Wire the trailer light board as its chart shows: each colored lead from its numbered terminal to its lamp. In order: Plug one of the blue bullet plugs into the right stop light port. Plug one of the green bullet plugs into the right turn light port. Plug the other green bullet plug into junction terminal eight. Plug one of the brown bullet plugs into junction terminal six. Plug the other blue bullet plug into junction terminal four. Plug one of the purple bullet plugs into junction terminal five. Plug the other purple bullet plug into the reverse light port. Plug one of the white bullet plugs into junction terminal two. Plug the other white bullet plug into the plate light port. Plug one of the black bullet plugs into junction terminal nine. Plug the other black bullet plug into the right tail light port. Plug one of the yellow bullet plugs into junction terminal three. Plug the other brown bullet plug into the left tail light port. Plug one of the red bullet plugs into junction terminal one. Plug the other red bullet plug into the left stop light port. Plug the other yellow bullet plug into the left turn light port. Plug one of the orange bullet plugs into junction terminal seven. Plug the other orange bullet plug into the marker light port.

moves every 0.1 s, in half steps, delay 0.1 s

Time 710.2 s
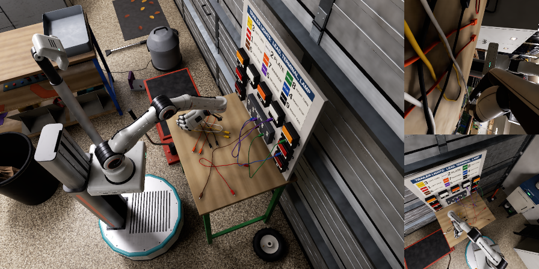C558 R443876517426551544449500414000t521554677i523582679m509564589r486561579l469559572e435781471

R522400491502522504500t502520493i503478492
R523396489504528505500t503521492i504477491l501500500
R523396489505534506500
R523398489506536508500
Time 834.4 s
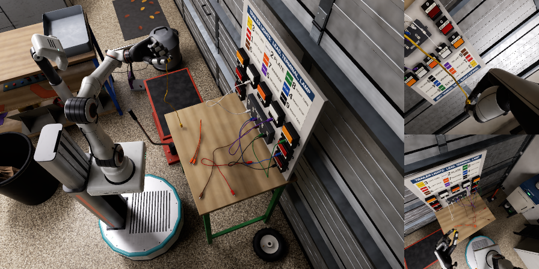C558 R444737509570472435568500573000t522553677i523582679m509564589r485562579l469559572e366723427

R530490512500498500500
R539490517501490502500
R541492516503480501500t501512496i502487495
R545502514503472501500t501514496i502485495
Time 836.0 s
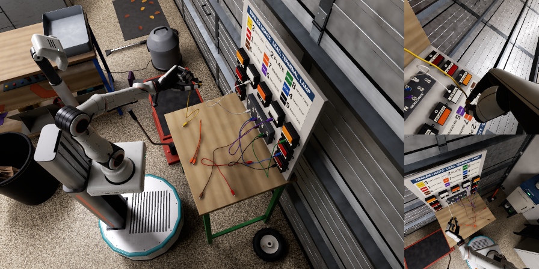C558 R477786510597509478522500598000t522554676i524582679m509564589r485562579l469559572e360724415

R526554465503486516500
R523546469502486513500
R522540472501488511500
R521536474501490511500
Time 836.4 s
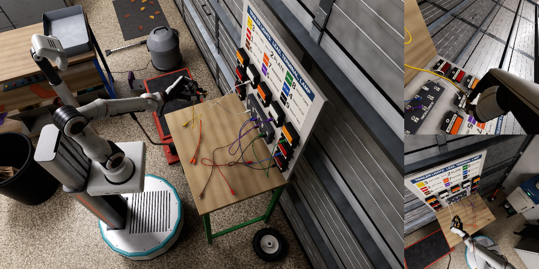C558 R483798504598519489511500599000t522554676i524582679m509564589r485562579l469559572e357724415

R520534477501490511500t503518494i502481493
R521534479501490511500t502511497i501487496
R524534482501492511500t502510497i501488496
R528534484501492511500t502510497i501489496
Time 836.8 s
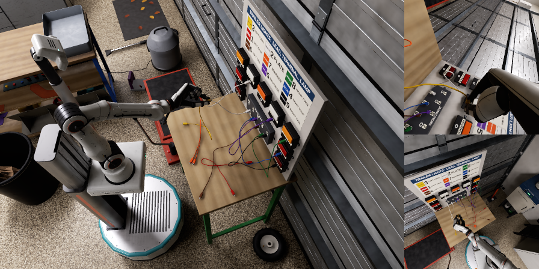C558 R488806500596526496504500600000t522553677i523582679m509564589r485562579l469559572e358724418

R529534486500490509500
R532538484501488511500
R536540487501488511500t502512496i502487496
R540538492500486513500t502515495i503485495
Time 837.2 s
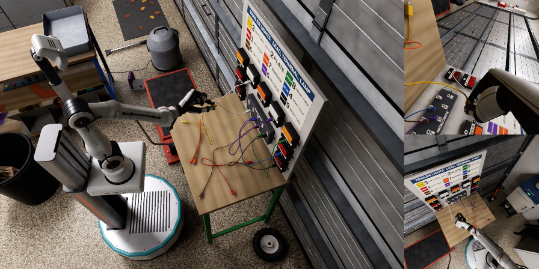C558 R495815497594534503496500600000t522553677i522582678m509564589r485562579l469559572e364723423

R541538493498484514500t502517495i503483495
R547538495498484514500t502518494i503481493
R553542499499482516500t502520493i503479492
R563546503498480519500t502521492i503478491
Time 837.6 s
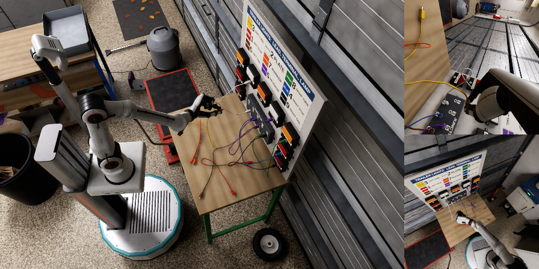C558 R504824497589543514485500599000t522553677i523581679m509564589r485562579l469559572e378724429

R571552504496478520500
R578554505496480515500
R582552509497486512500
R579542513499492507500
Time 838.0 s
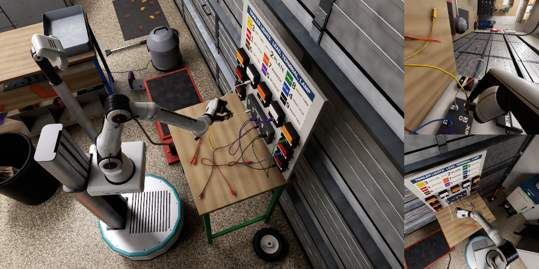C558 R520836499580555525470500595000t522553676i523581678m509564589r485562579l469559572e400731433

R570528517
R561516517
R555506518
R545500516
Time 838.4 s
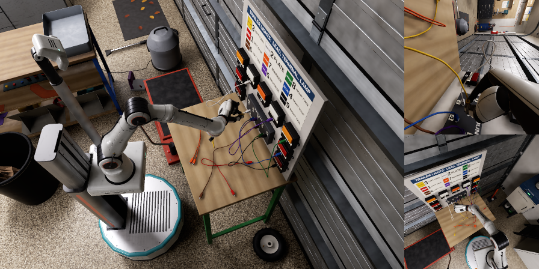C558 R536843503578557527467500595000t522553676i523581678m509564589r485562579l469559572e417740436

R533498513
R517494507
Rt502518494i503482493
R497494499t502516495i503484494
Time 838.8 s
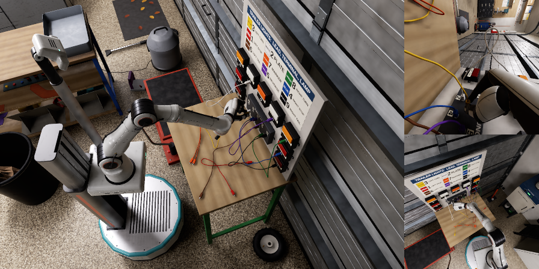C558 R543844505578557527468500595000t522553676i523581678m509564589r485562579l469559572e422745437

Rt501510497i502490497
Rt501511497i502489497
R504496503498498501500i502488496
R509494505t501512497i502487496
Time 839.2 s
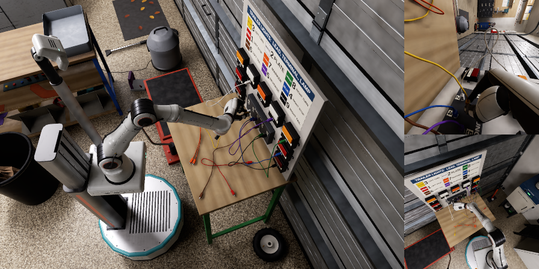C558 R542844506578556527468500595000t522553677i523582679m509564589r485562579l469559572e422745437

R512494506499496503500
R509494505500496504500
R511494504499498503500t501514495i502486495
R509494505498498501500t501512496i501487496
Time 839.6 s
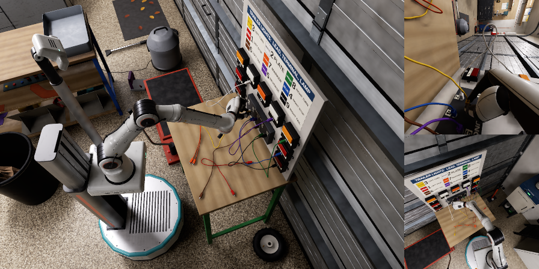C558 R545843507576559528465500594000t522553677i523582679m509564589r485562579l469559572e424747438

R506496504
R505496502
R505496502
R505496502
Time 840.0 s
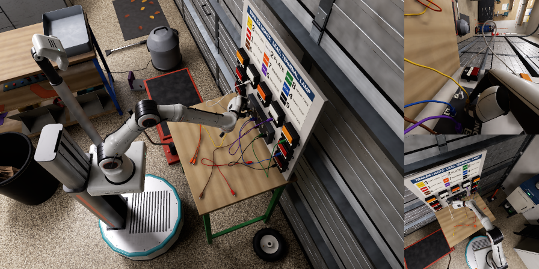C558 R547843508575559528464501593000t522553677i522582679m509564589r485562579l469559572e426748439

R505496502t501515495i503484494
R507496501t500517494i503481493
R504496500502500499500t501520493i504479492
Rt501522492i504477491
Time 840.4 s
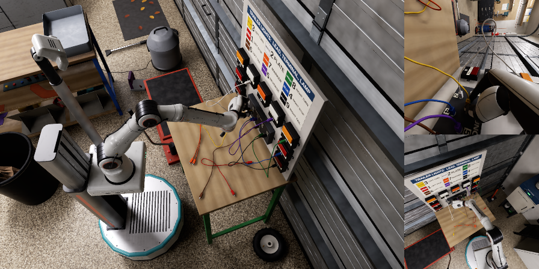C558 R548843509575559528464501593000t523553676i523581678m509564589r485562579l469559572e426749439

Rt501525491i505475490
R503498501t501526490i504473489
hold
Rt501527490i503472488
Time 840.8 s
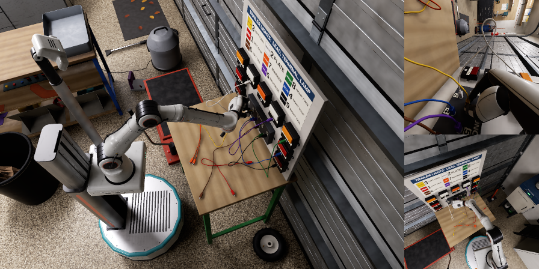C558 R548843509575559529464500593000t523554676i523581678m509564589r485562579l469559572e426749439

R504500498
R504500500
R507500501
R509500500
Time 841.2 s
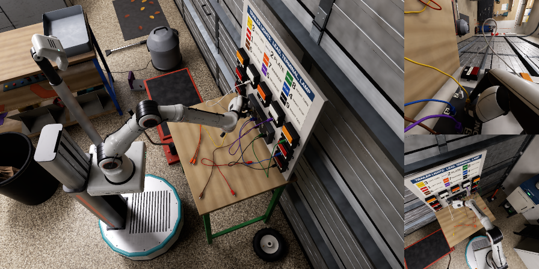C558 R548843509575559529464500593000t522554676i523581678m509564589r485562579l469559572e427749439

R510500502
R512500503
R515500504
R518500505
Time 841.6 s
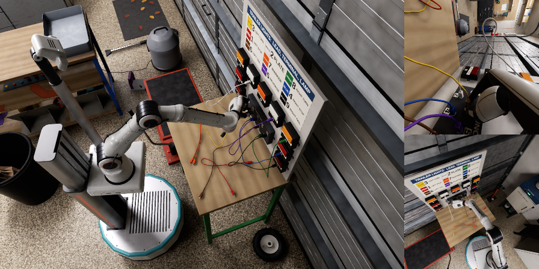C558 R548843509575559529464500593000t523554676i523581678m509564589r485562579l469559572e427749439

R520500504
R518500505
hold
hold
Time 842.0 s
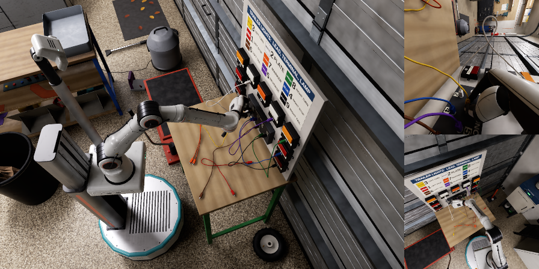C558 R549843509575559529464500593000t523554676i523581678m509564589r485562579l469559572e428750439

hold
R506498499
R499498498
R496498497
R494498496
R494498496
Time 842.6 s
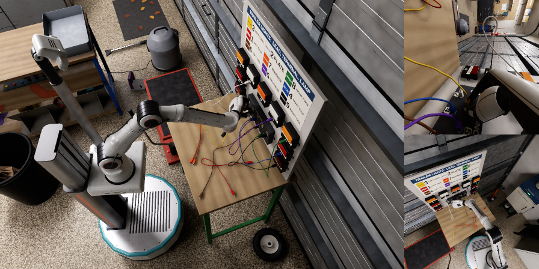C558 R549843509576559529464500593000t522553676i523581678m509564589r485562579l469559572e427750439

Rt502521492i503479492
Rt503522492i504478492
Rt503525491i504475490
Rt502520493i503480493
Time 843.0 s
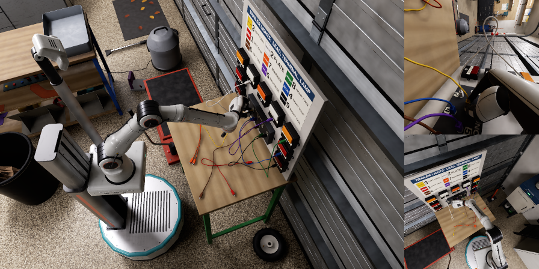C558 R549843509576559529465500593000t522553676i523581678m509564589r485562579l469559572e427749439

R496498497t501507498i501493498
Rt500499500i500501500
Rt500498500
Rt500498500i500501500
Rt500498500i500502500
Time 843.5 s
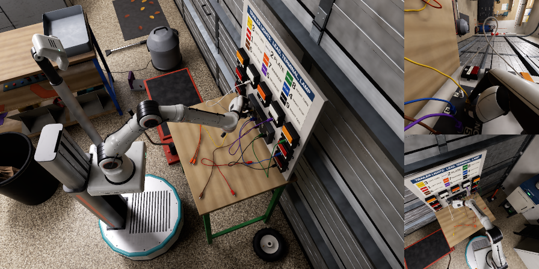C558 R549843509576559529464500593001t522551677i522583679m509564589r485562579l469559572e427749439

R495496498t500494499i499505499m500499502r500499502l500499502
R479490493t500495500i499506499m500500503
R457482485i499503500m500498510r500498506l501497507
R435478476499500503500m500499506r500497510l501499504
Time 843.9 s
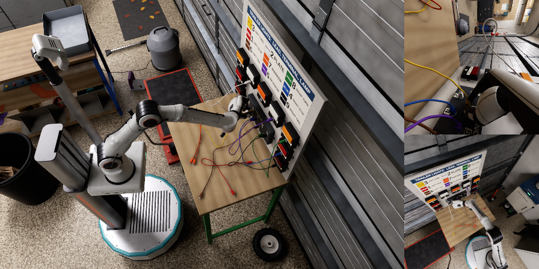C558 R547843508576559529464500593008t521546676i522587678m509563591r485561581l468559574e426748438

R420482472498502505500m500499510l501498508
R407486469496510511500m499500507r500500505l501499506
R400488468494520516500m499500507r500500503
R404490471493528517500r500500503
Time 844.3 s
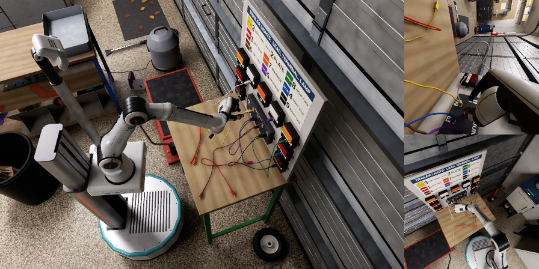C558 R531839503574562526467500595009t521545677i522588678m509561601r486558591l469556582e413737435

R409492473493532517500m500500502r500499502l501500501
R412494474493534517500r500499502
R414494473492536515500i501500500
R410494475493536512500
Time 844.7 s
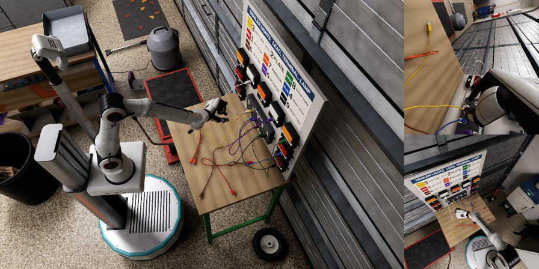C558 R511838496570571506490501599008t521545677i522588678m509561605r486558593l470556584e393728433

R408494471494536510500
R411498463495538507500
R420504454495540504500i499500500
R436510446495540504500
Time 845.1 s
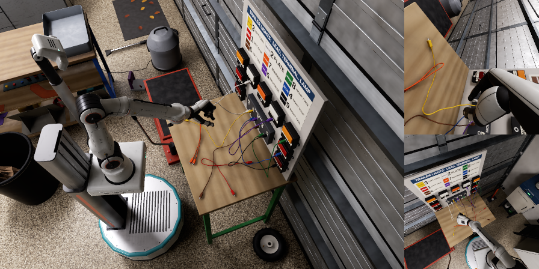C558 R491837488564576485516506598008t521545677i523588678m509561605r486557594l470556584e373724428

R455516439495538504500
R471522436495540504500
R485522436495540503500
R495520438494538501500
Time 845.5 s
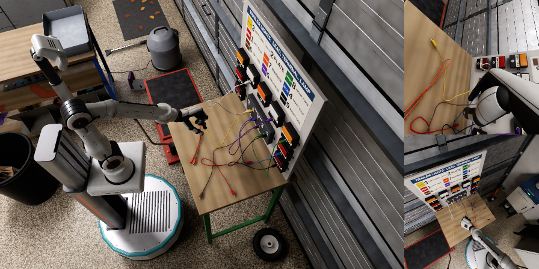C558 R480840475554577466544509589008t521545677i522588678m509561605r486557594l470556584e362723422

R499520438494538501500
R502518439494540501500
R504516438493540499500
R504516438494538496500
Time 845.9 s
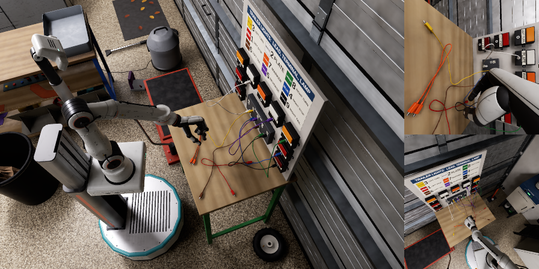C558 R478844461541576450567512573008t521545677i522588678m509561605r486557594l470556584e364723423

R503516441494538496500
R503516441492538497500
R505516442489538496500
R504518440488538494500
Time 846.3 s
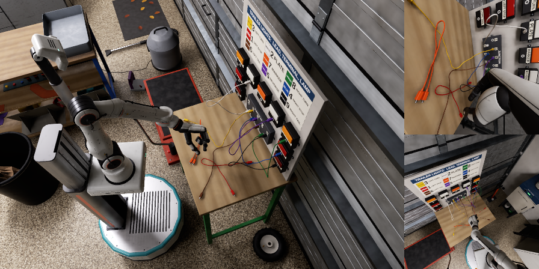C558 R478848447526573437585513551008t521545677i522588678m509561605r486557594l470556584e370723427

R503516443490538494500
R503516443489538492500
R503516443489538492500
R504516445488536493500
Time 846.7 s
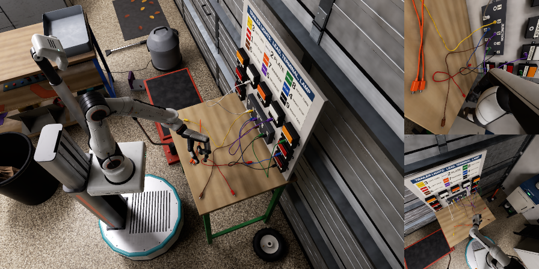C558 R478852434509568428596512524008t521545677i522588678m509561605r486557594l470556584e380725432

R503516443487536491500
R504516445486536489500
R504516445488536488500
R504520445489534490500
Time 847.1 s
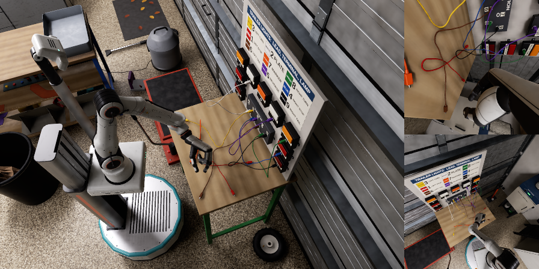C558 R478855422492562422600507496008t521545677i522588678m509561605r486557594l470556584e392728438

R503524443487532491500
R503530443486530494500
R503538447487528495500
R503550461489520501500
